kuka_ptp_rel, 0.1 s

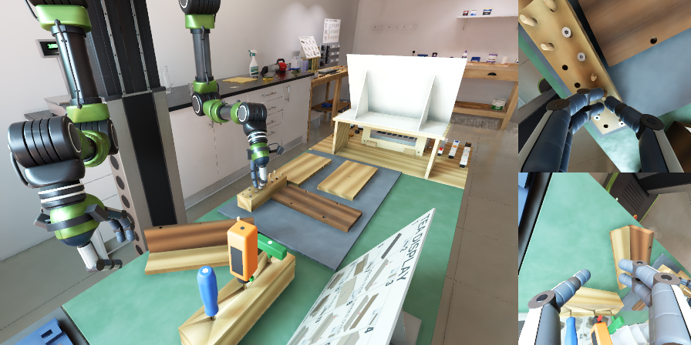R joints 31 5 109 3 -91 -153, 462 -388 156, -3 40 -92, -60 73 34, 39, tips 0 -29 146, 12 28 147, -12 27 147. L joints -17 -10 110 12 -63 161, 443 88 75, 0 1 -100, 83 -56 0, 0, tips 0 8 144, 12 -10 146, -12 -7 145. Torso joints 727. Base. Camera 932 -538 534, -55 70 -46, 79 61 -1

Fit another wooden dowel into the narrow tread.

R: GRIP(39.5)
L: PTP_REL {A1 -0.21, A2 0.18, A3 0.82, A4 0.09, A5 -1.09, A6 -0.09}
